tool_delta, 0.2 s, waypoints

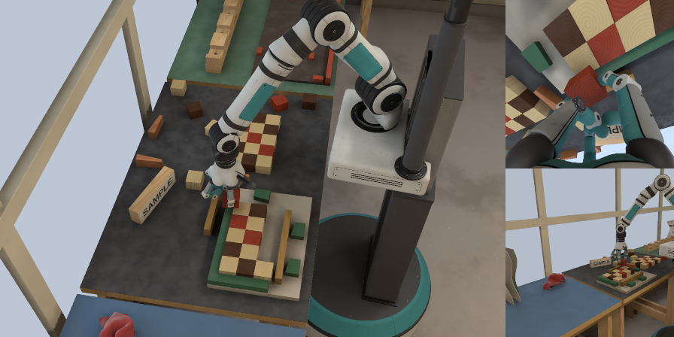R -86 1360 1078, 0 100 1, -100 0 8, 39, tips 0 28 100, 32 -9 151, 16 22 109, -16 22 109, -30 -8 150. Base. Camera 1467, -1 76 66, 100 1 0

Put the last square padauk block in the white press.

R548455498500501503499t500500500i492501498m500500500r500500500l508501498 B500500500
